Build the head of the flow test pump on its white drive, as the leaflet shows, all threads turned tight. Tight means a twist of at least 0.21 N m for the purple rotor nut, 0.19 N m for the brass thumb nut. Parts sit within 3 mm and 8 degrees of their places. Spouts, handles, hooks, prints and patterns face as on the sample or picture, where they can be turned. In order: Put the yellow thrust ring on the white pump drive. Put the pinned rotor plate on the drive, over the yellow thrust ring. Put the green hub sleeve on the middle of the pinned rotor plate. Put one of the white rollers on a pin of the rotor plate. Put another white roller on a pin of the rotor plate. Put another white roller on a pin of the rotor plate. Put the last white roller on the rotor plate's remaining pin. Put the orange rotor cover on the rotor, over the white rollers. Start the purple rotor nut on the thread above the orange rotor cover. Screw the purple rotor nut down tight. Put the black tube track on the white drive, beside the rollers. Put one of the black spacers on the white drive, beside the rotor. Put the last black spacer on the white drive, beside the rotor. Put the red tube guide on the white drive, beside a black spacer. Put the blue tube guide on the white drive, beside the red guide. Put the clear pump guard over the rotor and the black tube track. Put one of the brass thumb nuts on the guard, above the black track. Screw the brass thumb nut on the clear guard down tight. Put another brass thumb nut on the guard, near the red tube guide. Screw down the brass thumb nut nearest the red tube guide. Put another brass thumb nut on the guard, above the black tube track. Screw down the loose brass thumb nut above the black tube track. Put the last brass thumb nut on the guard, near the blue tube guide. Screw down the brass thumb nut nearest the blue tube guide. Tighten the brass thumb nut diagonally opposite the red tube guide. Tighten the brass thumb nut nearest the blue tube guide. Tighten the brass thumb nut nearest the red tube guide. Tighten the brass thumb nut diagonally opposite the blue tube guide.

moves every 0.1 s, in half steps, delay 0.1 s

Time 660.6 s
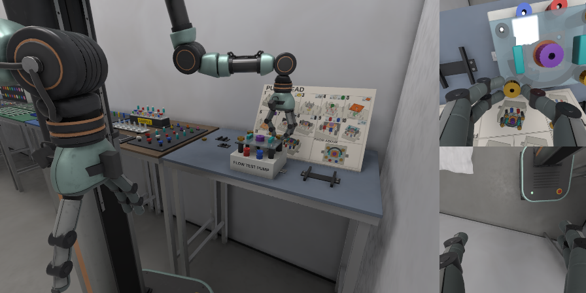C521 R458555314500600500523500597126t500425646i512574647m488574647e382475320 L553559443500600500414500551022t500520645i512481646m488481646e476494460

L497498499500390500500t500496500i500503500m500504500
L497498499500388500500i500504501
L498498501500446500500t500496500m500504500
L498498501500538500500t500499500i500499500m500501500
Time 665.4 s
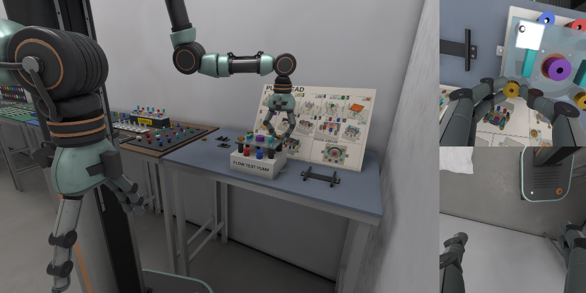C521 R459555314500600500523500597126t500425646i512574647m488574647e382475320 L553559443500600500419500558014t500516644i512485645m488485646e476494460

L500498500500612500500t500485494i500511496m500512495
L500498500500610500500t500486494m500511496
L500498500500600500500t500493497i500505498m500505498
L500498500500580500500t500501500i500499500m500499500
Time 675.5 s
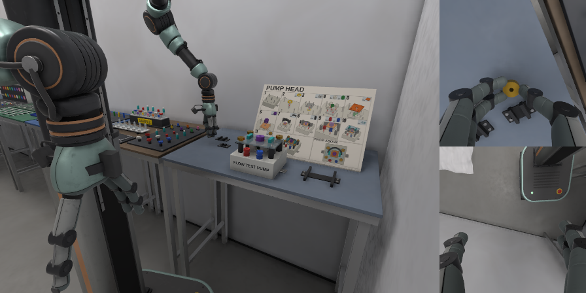C521 R458555314500600500523500597126t500425646i512574647m488574647e382475320 L491575502500600500450500587014t500516645i512484646m488485646e440457515

L542462437498464501500
L542460437498464501500
L540462438500464500500
L541460435500462500500
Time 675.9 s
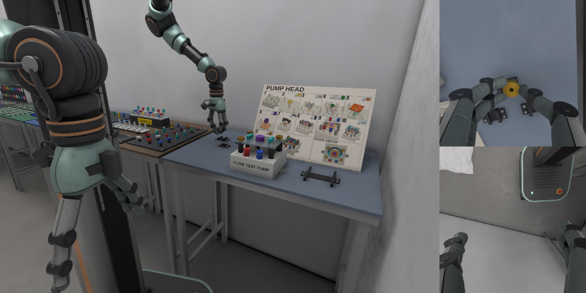C521 R458555314500600500523500597126t500425646i512574647m488574647e382475320 L500567489500600500428500570014t500516645i512484646m488485646e442460513

L540460438500464500500
L540460438500464500500
L542462437500464500500
L541464435500464500500
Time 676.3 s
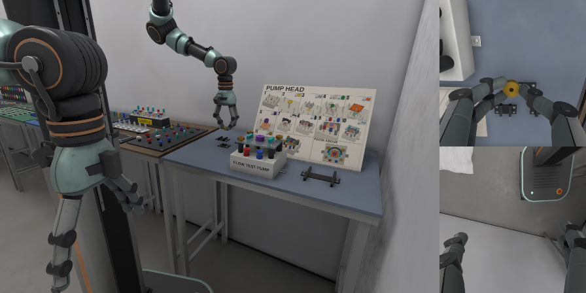C521 R458555314500600500523500597126t500425646i512574647m488574647e382475320 L509558475500600500412500548014t500516645i512484646m488485646e444468507

L540468438500464500500
L540472438500464500500
L542478437500464500500
L542484437500464500500
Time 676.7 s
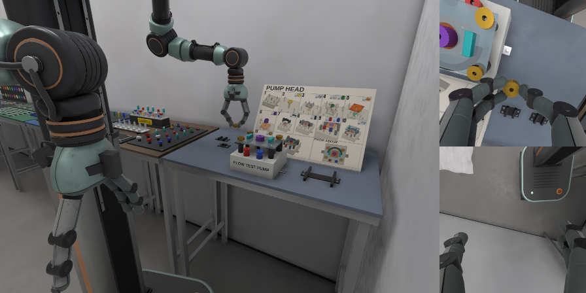C521 R458555314500600500523500597126t500425646i512574647m488574647e382475320 L518552461500600500402500522014t500516645i512484646m488485646e446482492

L540488438500466500500
L540494438500466500500
L540498438500464500500
L540500438499464498500
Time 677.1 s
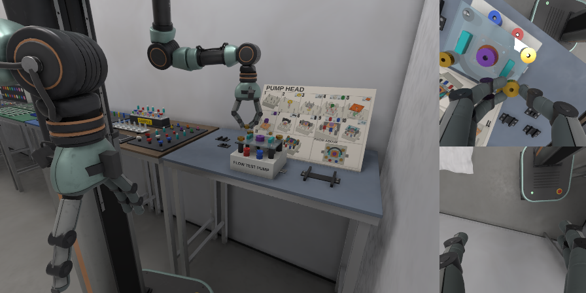C521 R458555314500600500523500597126t500425646i512574647m488574647e382475320 L527551448499600500400499495014t500516645i512484646m488485646e452492472

L540502438502464499500
L540504438502464499500
L540502438500464500500
L540502438499464498500
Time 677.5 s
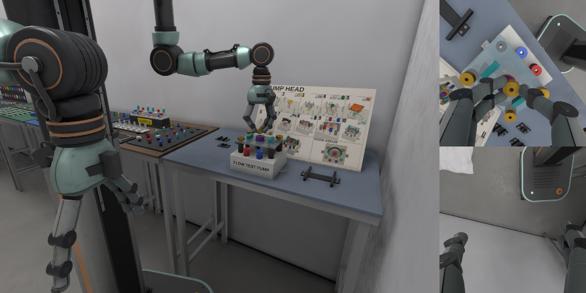C521 R458555314500600500523500597126t500425646i512574647m488574647e382475320 L537552434500600500405500468014t500516645i512484646m488485646e460496454

L538506441499466498500
L526518462500476500500
L512526481500488500500
L502518496
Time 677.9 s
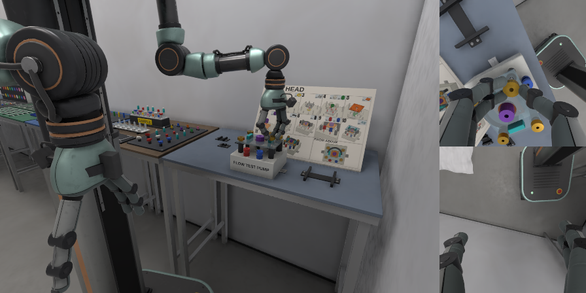C521 R459555314500600500523500597126t500425646i512574647m488574647e382475320 L543556425499600500413500452014t500516645i512484646m488485646e466496444

hold
hold
hold
hold
